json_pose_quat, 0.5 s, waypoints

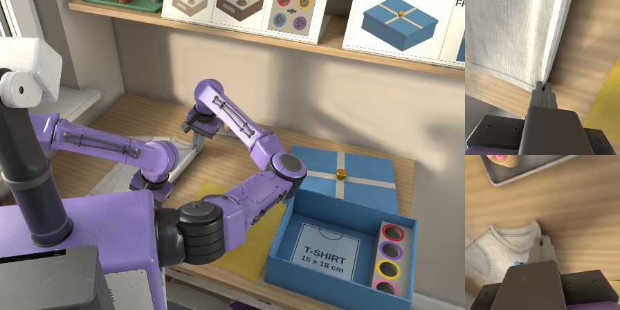R 578 -293 26, 13 18 -98, -56 -80 -22, 4. L 337 -127 25, 18 26 -95, -54 -78 -31, 3. Base. Camera -447 -211 841, 76 -14 -64, -18 -98 1
{"right": {"position": [0.578, -0.293, 0.026], "rotation": [0.106, -0.948, 0.298, -0.033], "gripper": 0.004}, "left": {"position": [0.337, -0.127, 0.025], "rotation": [0.151, -0.942, 0.296, -0.047], "gripper": 0.003}, "base": [0.000, 0.000, 0.000]}

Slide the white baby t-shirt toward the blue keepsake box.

{"right": {"position": [0.579, -0.294, 0.027], "gripper": 0.016}, "left": {"position": [0.337, -0.127, 0.026], "gripper": 0.023}}
